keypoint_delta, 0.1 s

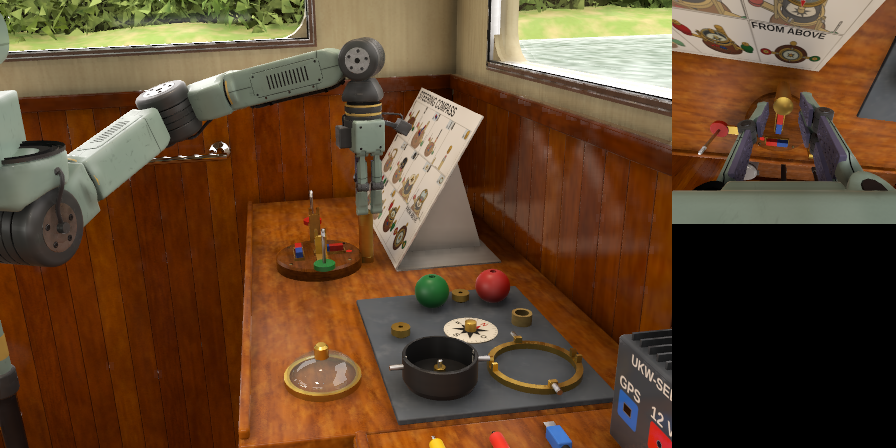R 38 329 1117, -1 100 0, 24 0 -97, 39. Base. Camera 1266, -1 32 95, 100 4 0

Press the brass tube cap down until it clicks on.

R499513500502500500502500500 B500500500
